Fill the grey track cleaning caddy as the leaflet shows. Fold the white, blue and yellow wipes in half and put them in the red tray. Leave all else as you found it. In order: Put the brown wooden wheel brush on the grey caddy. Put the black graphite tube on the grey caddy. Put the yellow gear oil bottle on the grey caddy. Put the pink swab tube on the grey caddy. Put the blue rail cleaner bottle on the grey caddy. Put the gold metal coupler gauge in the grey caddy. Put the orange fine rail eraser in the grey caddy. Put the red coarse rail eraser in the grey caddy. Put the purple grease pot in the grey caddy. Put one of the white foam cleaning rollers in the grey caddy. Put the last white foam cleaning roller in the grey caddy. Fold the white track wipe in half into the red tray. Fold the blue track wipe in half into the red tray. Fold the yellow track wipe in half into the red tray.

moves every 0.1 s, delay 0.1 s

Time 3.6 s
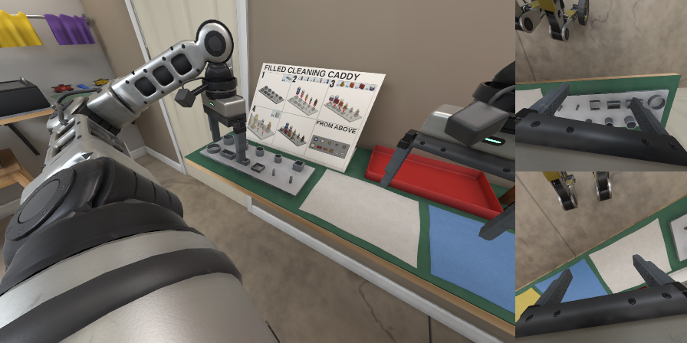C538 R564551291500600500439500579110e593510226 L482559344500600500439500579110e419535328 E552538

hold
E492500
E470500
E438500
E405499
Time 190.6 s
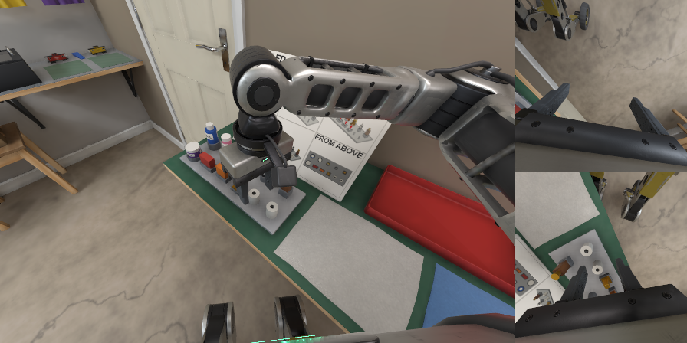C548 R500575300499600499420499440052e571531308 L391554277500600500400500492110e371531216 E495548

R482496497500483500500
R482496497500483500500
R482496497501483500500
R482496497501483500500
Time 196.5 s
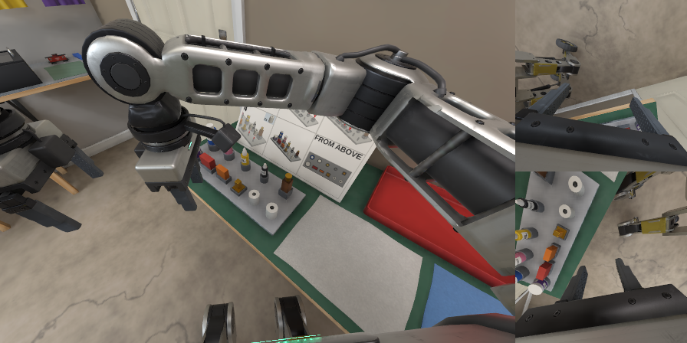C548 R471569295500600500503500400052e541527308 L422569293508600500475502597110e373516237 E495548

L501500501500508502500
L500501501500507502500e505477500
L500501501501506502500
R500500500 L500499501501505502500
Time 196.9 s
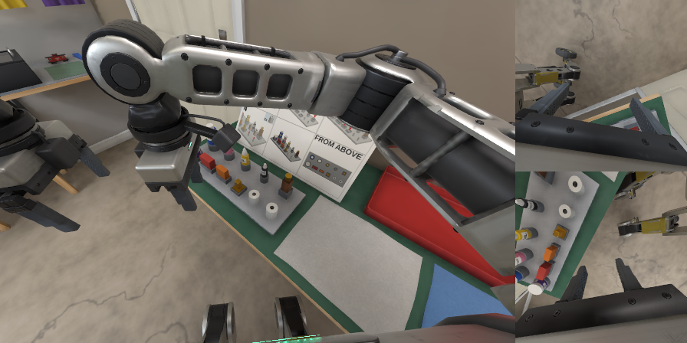C548 R471569295500600500503500400052e541527308 L423570293505600499487501599110e374511238 E495548

L500500500500505502500
L499500500500504502500
L499500500500503501500
L499500500500502501500
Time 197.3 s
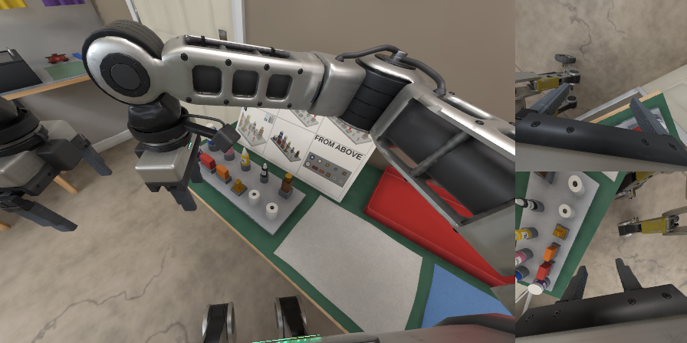C548 R471569295500600500503500400052e541527308 L422569294501600500494500600110e375508239 E495548

L500500500500502501500
L500500500
hold
hold
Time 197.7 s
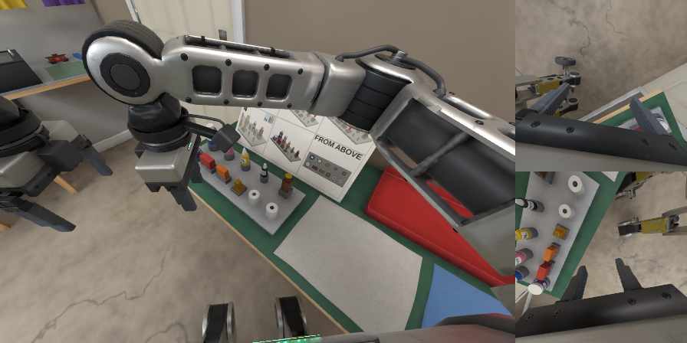C548 R471569295500600500503500400052e541527308 L422569294500600500497500600110e375507239 E495548

hold
B496500500
B486500500
B474500500
B461500500
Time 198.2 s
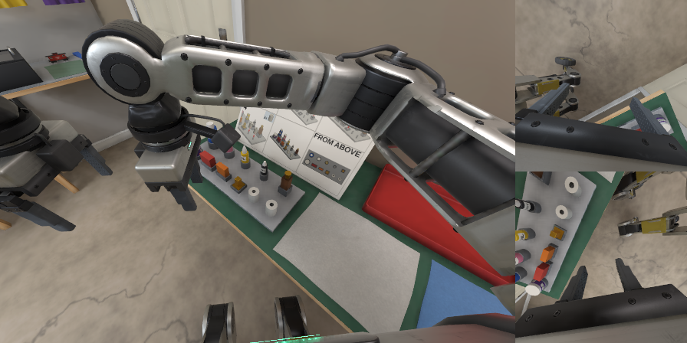C548 R471569295500600500503500400052e541527309 L422570294500600500496500600110e375507240 E495548

B451500500
B443500501
B438500501
B435500501
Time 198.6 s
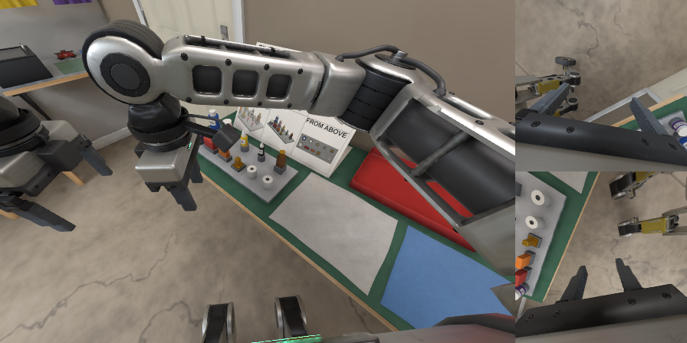C548 R471569295500600500503500400052e540527311 L422569294500600500496500600110e375507243 E495548

B435500500
B438500500
B443500500
B450500501
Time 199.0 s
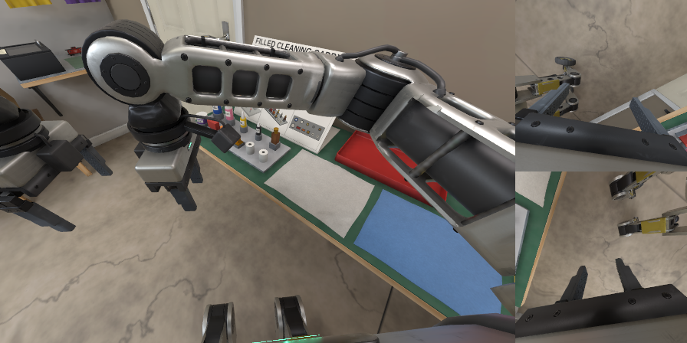C548 R471569295500600500503500400052e541527308 L422569294500600500496500600110e375507239 E495548

B459500501
B470500500
B482500500
B493500499
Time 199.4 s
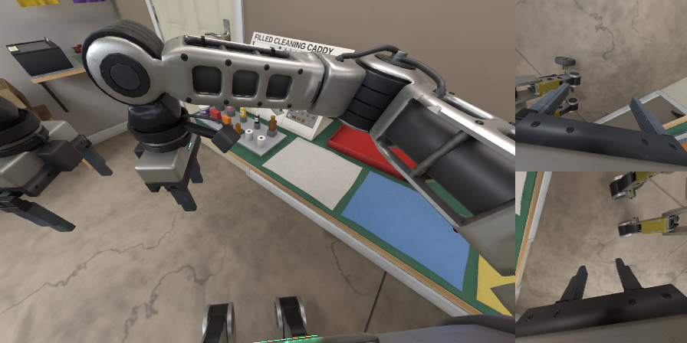C548 R471569295500600500503500400052e541527309 L422569294500600500496500600110e375507241 E495548

B500500493
B501500481
B500500469
L501499500 B500500458
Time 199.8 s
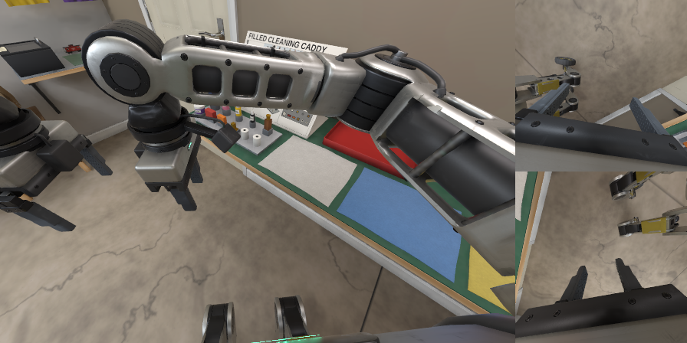C548 R471569295500600500503500400052e540527308 L422569294500600500496500600110e375507238 E495548

R501500500 L501500501 B500500449
L501500501500501500500 B500500440
B499500433
B499500427
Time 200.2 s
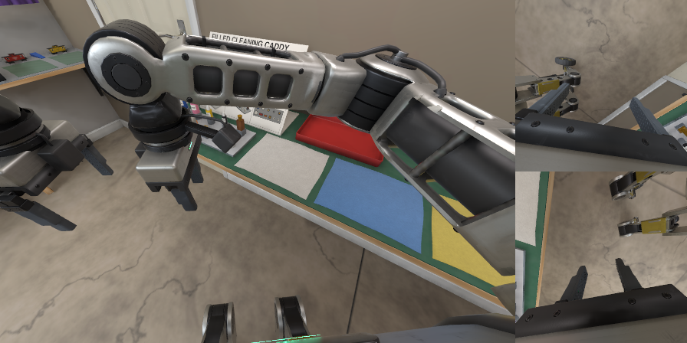C548 R471569295500600500503500400052e539527309 L422569294500600500497500600110e375507236 E495548

L500500501 B500500423
B500500421
B500500422
B500500424
